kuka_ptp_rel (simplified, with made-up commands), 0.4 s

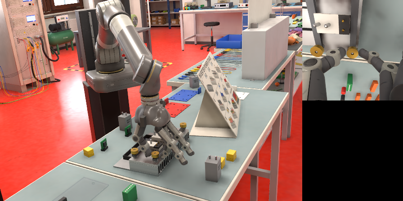R joints 12 53 10 66 -29 72 -61, 751 -81 81, 0 0 -100, 78 63 0, 28, tips 0 -28 175, 30 113 166, 0 24 177, -30 114 166. Torso joints 724. Base. Camera 1642 -448 606, -87 36 -34, 41 91 -8

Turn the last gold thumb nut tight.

PTP_REL {A1 3.84, A2 0.78, A3 7.11, A4 -0.06, A5 -6.71, A6 0.98, A7 -36.45}
GRIP(22.3)
SET_thumb({thumb_x 0.0, thumb_y 2.8, thumb_z 1.1})
SET_index({index_x 0.0, index_y 11.4, index_z -10.4})
SET_middle({middle_x 0.0, middle_y -1.2, middle_z 0.6})
SET_ring({ring_x 0.0, ring_y 11.5, ring_z -9.5})
